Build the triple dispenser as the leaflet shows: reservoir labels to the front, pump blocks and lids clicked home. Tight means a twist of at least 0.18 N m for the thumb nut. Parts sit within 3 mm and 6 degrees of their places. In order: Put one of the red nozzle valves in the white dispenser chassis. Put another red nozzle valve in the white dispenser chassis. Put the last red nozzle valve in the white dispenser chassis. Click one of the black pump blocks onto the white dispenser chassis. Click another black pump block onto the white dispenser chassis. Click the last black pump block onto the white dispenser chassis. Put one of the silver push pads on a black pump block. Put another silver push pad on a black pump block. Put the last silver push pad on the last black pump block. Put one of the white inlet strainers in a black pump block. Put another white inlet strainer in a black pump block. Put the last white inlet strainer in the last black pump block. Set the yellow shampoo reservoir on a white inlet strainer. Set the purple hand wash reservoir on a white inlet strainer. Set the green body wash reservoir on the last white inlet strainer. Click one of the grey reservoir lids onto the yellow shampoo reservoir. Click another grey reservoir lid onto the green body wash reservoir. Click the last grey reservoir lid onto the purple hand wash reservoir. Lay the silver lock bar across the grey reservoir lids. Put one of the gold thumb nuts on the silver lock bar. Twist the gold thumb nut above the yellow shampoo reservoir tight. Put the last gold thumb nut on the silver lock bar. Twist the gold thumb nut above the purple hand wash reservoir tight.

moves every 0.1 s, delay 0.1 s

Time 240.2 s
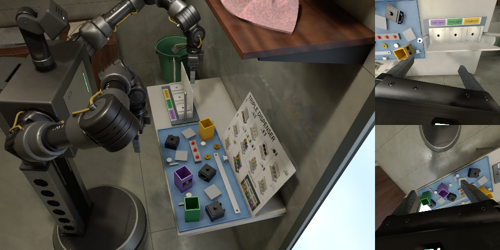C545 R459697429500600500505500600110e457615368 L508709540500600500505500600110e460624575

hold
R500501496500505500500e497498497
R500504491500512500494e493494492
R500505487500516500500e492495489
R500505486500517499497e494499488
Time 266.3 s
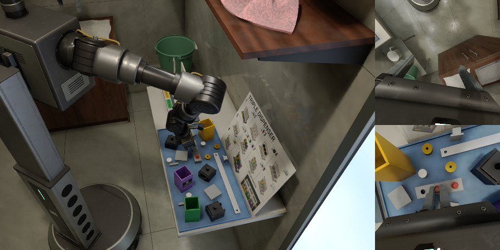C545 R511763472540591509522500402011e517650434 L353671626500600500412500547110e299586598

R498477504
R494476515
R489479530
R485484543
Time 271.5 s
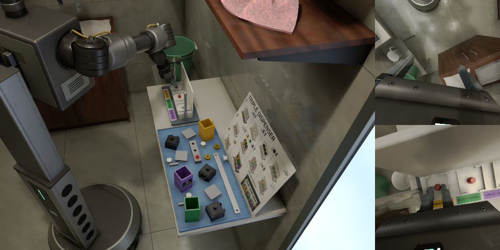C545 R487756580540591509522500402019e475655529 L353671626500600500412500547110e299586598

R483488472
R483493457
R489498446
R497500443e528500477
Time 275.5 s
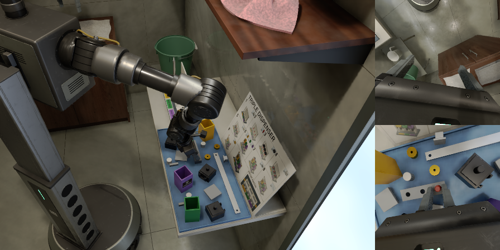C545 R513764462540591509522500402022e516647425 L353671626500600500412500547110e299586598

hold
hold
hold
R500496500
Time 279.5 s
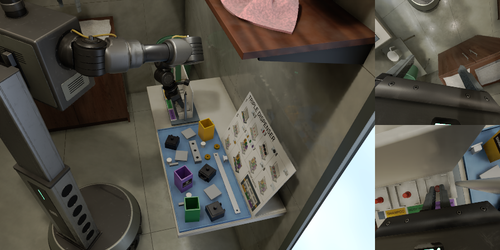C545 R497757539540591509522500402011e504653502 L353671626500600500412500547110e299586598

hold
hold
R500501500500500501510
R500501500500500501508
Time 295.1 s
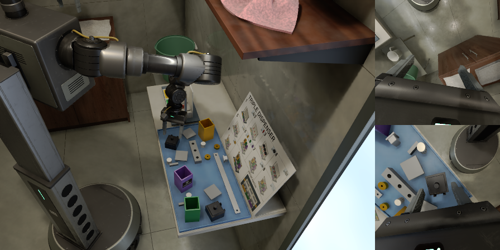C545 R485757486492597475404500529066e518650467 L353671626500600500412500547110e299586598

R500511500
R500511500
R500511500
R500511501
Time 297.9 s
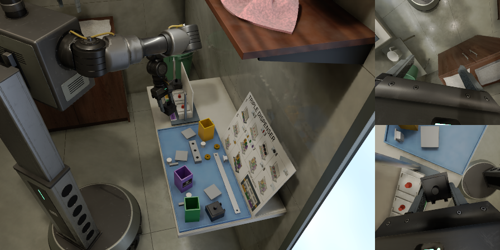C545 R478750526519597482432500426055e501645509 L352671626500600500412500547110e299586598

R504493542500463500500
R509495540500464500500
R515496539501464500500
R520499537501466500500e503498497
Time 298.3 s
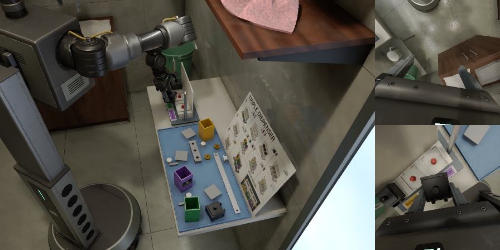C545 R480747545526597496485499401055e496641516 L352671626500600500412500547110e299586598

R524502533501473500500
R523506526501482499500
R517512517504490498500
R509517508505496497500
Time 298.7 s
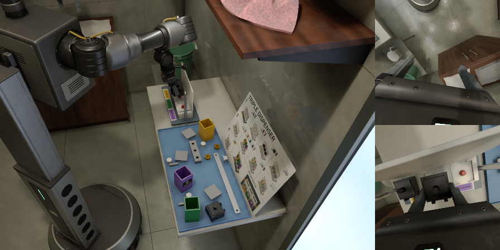C545 R489748558526596506520500402055e496640516 L353671626500600500412500547110e299586598

R504516502506499496500
R501511500505500497500e502514494
R500505499503500498500
hold
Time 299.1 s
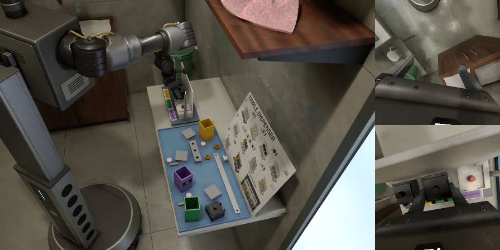C545 R491754559530594513522506403055e496646514 L352671626500600500412500547110e299586598

R499500500501500500500
hold
hold
hold
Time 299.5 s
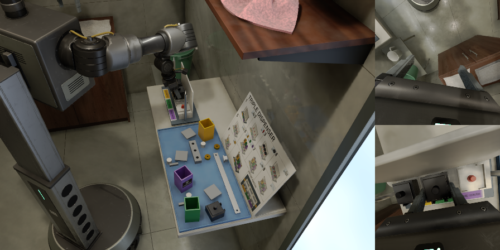C545 R490754559530594514522507403055e497647514 L353671626500600500412500547110e299586598

hold
R501499498
hold
hold
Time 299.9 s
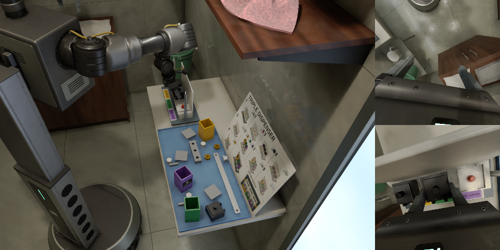C545 R491754559530594514522507403055e497646513 L353671626500600500412500547110e299586598

R500500500
hold
hold
R499502498
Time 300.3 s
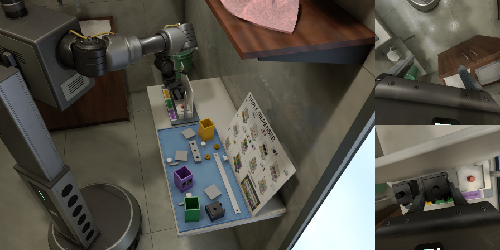C545 R491754559530594514522507403055e497646513 L352671626500600500412500547110e299586598

R498504497
R499505497496500502500
R500505499492500505500
R501508500492500505500
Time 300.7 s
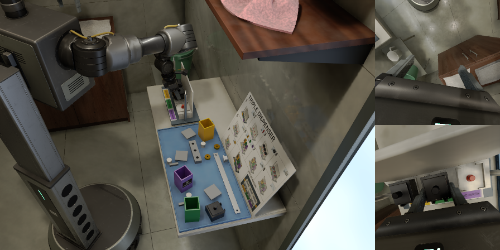C545 R490756559528595511522505403055e496647513 L352671626500600500412500547110e299586598

R500511500496500502500
R500510500 L500499499
R500510499
R500507499
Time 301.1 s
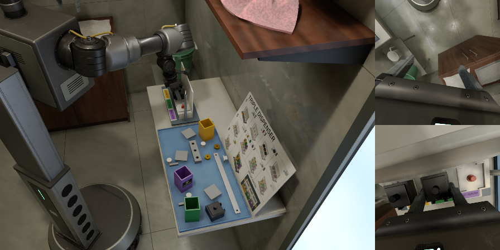C545 R490757559526597505522500402055e494649516 L352671625500600500412500547110e299586598

R500502499
R500501499
hold
hold
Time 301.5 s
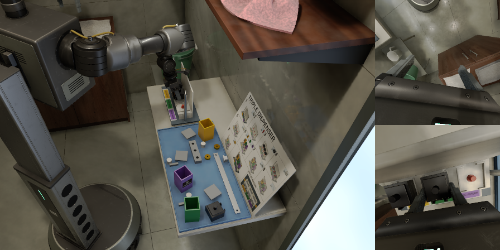C545 R490757559526597505522500402055e494648515 L353671626500600500412500547110e299586598

hold
R500501499500500500510
R500501499500500500507
hold
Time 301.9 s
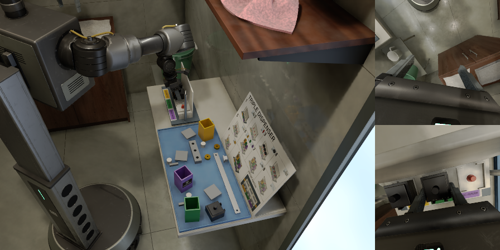C545 R490757559526597505522500402056e494648516 L352671626500600500412500547110e299586598

hold
R500499500
R499494500
R497488499
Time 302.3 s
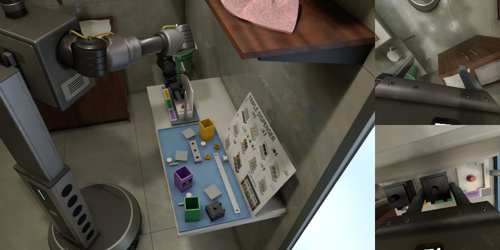C545 R490757559526597505522500402062e494649515 L352671626500600500412500547110e299586598

R494481498
R492476497500501500500
R489479486500502500500e507485496
R485486473500504500500e509488493
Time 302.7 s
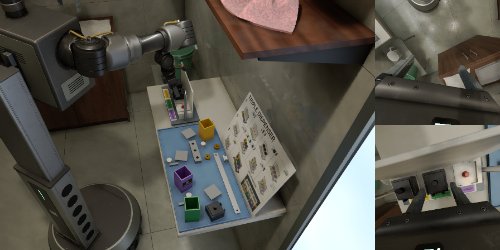C545 R488749558526596506521500402062e496644515 L352671626500600500412500547110e299586598

R487493459500510500500
R492497450500516500500
R498500445500522500500
R503501444499526500500
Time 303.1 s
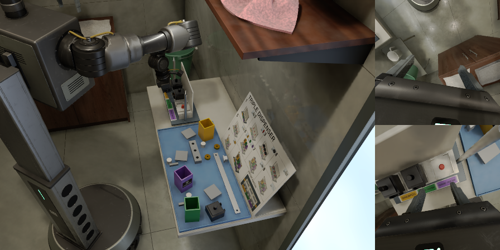C545 R483746540527596502505501400062e501641510 L352671626500600500412500547110e299586598

R507501444499530499500e515502478
R510501445499532499500
R513501446499532499500
R515502446499532500500
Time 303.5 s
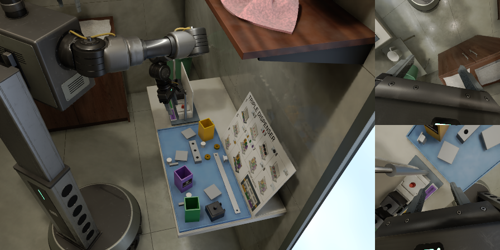C545 R486746517526596490462501407062e507643500 L352671626500600500412500547110e299586598

R517501446499532500500
R518501446499532500500
R519501447499532500500
R519501448499532500500
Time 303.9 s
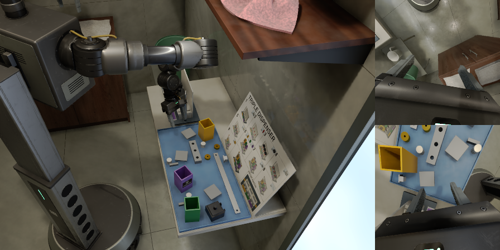C545 R493747495519596479425500434062e515644482 L353671626500600500412500547110e299586598

R520501448499532499500e512493445
R520501448499532499500e509491443
R520501448499531500500e505491442
R520501448499531500500
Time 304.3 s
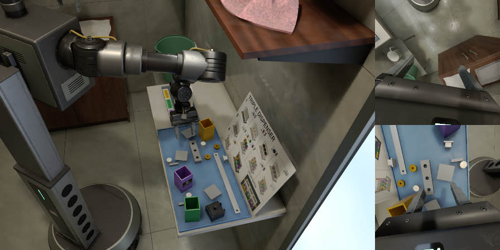C545 R501747473508596472403500475062e520641459 L352671626500600500412500547110e299586598

R521500449499531500500
R521500450499531500504
R521501450499531500500
R521501449499531500500
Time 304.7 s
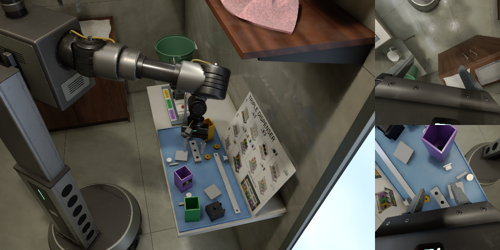C545 R508748455496595470401500514062e519638435 L353671625500600500412500547110e299586598

R520500451500530500500
R520500451500530500500
R521501450500531500500
R521501450499530500500
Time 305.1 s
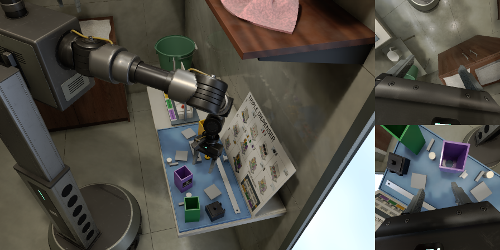C545 R517748434483595474417500555066e514635416 L352671626500600500412500547110e299586598

R520500450499528501500
R519501451500524501500
R519502453500519500500
R517503455499514499500
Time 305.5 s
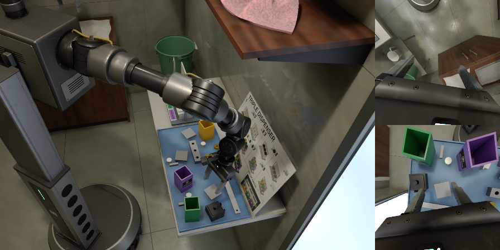C545 R526749411472594484448499586066e511633408 L352671626500600500412500547110e299586598

R513505464499509499500
R509509473500505500500
R505511485500502500500
R502511494
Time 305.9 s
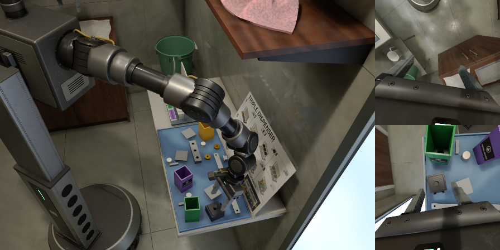C545 R531751397470594487459500591066e511635410 L352671625500600500412500547110e299586598

R500507500
hold
R499500500
hold
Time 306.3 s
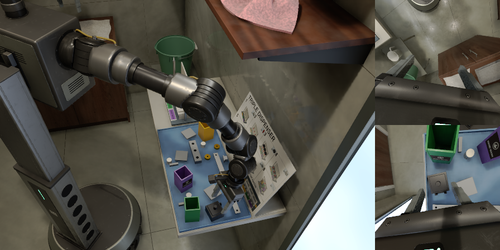C545 R531754396470594486459500591066e512637412 L353671626500600500412500547110e299586598

hold
hold
hold
R500500501
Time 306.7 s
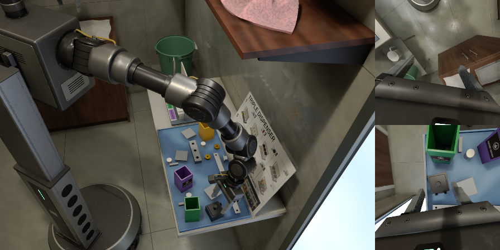C545 R531754396470594486459500591066e512637412 L353671626500600500412500547110e299586598

hold
hold
hold
R499503501
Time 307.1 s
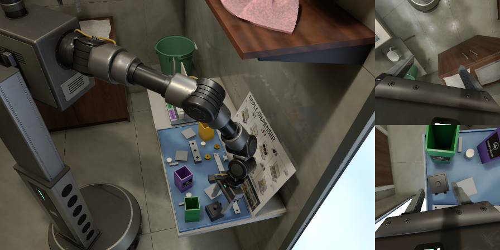C545 R531754396470594486459500591066e512637412 L352671626500600500412500547110e299586598

R498507502
R499510501
R500513500
R500514500
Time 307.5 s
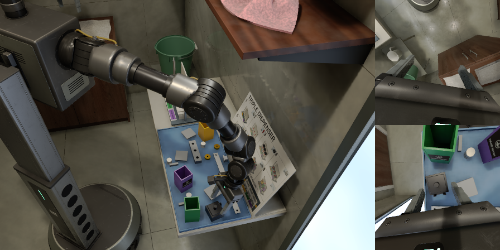C545 R530757397470594487459500591066e513638414 L352671626500600500412500547110e299586598

R500515500
R500514500
R500514500e499514504
R499511500
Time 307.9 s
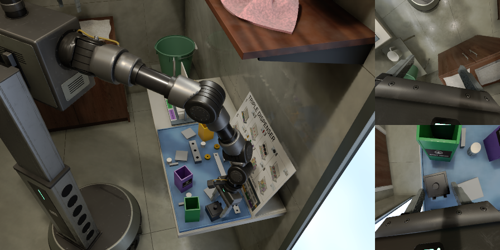C545 R531763397470594486459500591066e514643418 L353671626500600500412500547110e299586598

R499506499500501500478
R500502501
hold
R500500500
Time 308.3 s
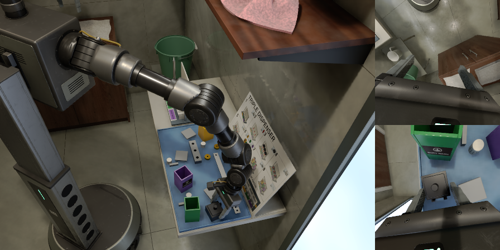C545 R530766397470594487460500592062e513647418 L352671625500600500412500547110e299586598

hold
hold
R500499500
R500494500
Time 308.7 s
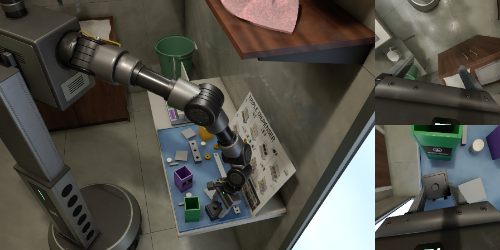C545 R530766397470594487460500592055e513647418 L352671626500600500412500547110e299586598

R500487502500499500500
R499482513500498500500
R498481525500496500500
R495482540500490500500
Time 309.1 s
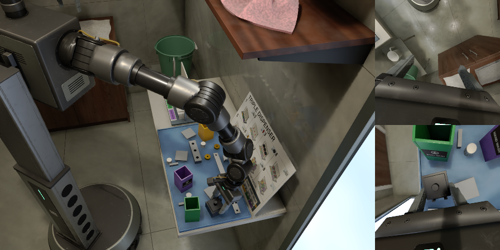C545 R530762399470595487458500591055e513642416 L353671625500600500412500547110e299586598

R491484549500484500500
R487485552499479501500
R484486552499475501500
R481487550500472501500
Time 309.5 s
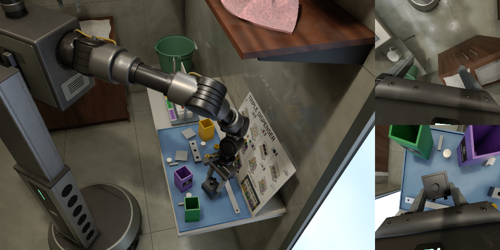C545 R527754420475595479437500577055e514637415 L352671626500600500412500547110e299586598

R479487550500469500500
R477488549500469500500
R476488549500469501500
R474488549500468501500
